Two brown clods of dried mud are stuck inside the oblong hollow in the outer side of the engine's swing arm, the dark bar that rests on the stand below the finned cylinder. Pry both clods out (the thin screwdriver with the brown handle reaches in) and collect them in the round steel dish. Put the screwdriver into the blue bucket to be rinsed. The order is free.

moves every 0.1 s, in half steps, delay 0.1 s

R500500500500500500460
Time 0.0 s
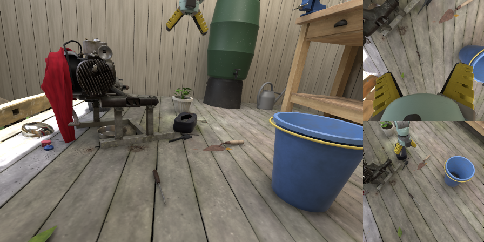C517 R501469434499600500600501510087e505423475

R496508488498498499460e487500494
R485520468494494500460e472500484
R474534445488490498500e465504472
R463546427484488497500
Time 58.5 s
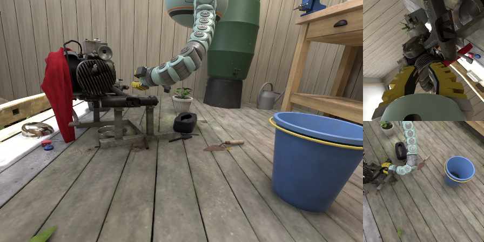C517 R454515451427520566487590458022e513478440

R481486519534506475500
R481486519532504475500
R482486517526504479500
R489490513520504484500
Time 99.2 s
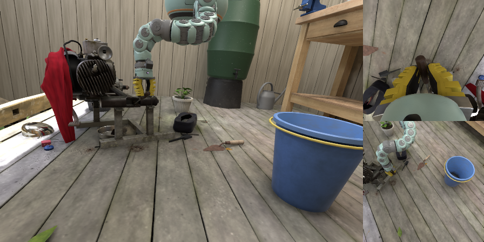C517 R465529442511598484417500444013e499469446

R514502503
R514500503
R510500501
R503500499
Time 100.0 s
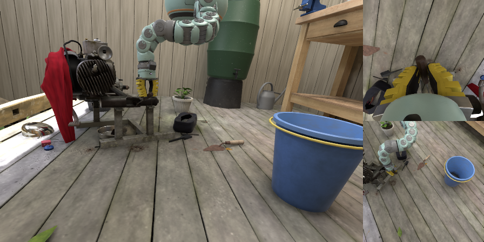C517 R467528443511598485417500444013e502468446

R489478515
R492488512499500497500
hold
hold
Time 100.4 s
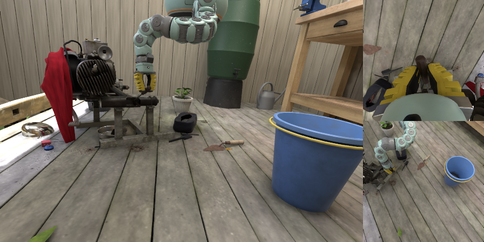C517 R465523445512598482417500444013e498466447

hold
R497498501
R494500504
R493500508
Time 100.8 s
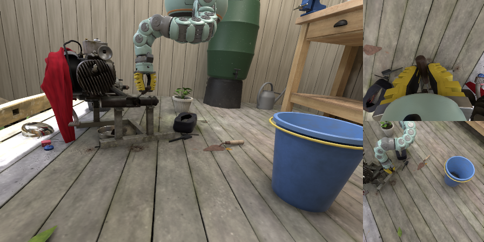C517 R465523445513597482417500444013e498466447

R493500508
R493500508
R496500507
R495500509
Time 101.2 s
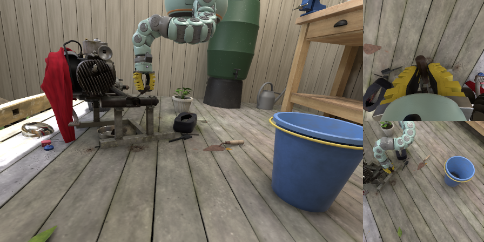C517 R464523447513597482417500444013e497467448

R495500509
R495500509
R495500509
R493500508
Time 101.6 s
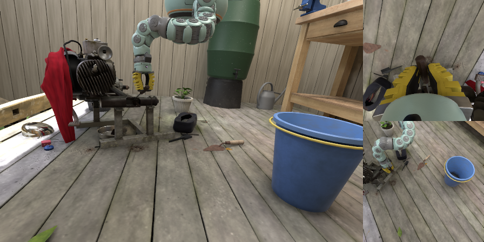C517 R463523448513597481417500444013e496467448

R493500508
R500500500
hold
hold
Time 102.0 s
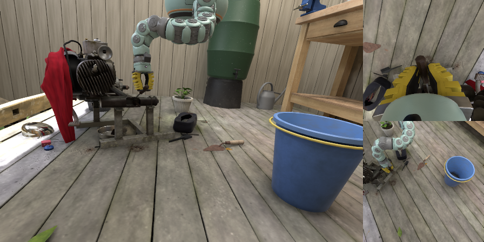C517 R462523449513597481417500444013e495467449

hold
hold
hold
R500504500
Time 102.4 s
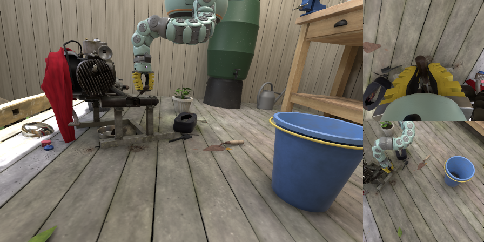C517 R463523449513597482417500444013e496467449

R501508498
R501510498
R501508496
R503506497
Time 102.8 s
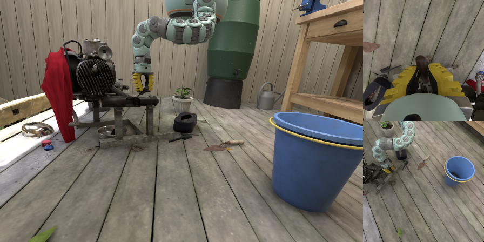C517 R463525448512598482417500444013e496468449

R506504494
R506502494
R507502492
R506502494
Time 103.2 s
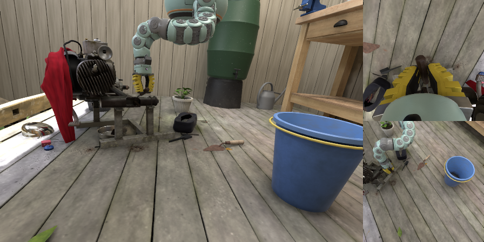C517 R463525448512598482417500444013e496468448

R506502494
R506502494
R504500493
R504494495
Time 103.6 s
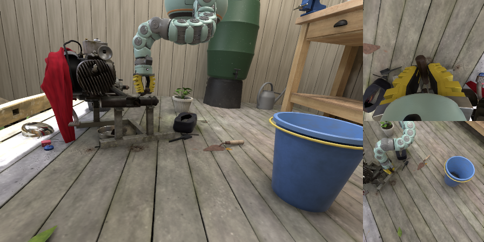C517 R464526446512598482417500444013e497468448

R501488498
R500490500
hold
hold
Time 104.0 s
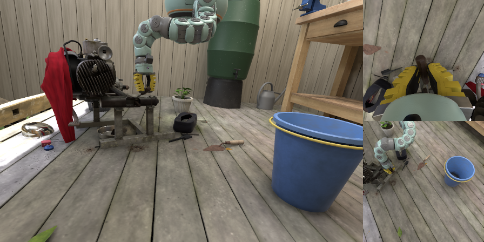C517 R465524446513597482417500444013e498467447

R501498504497500497500
R503496509493500496500
R501500509
R501508504
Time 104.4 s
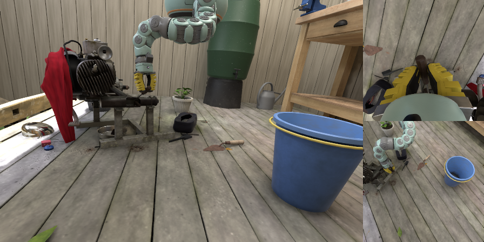C517 R465524447515597479417500444013e497467448

R501510498
R504506495
R504502493
R506502494
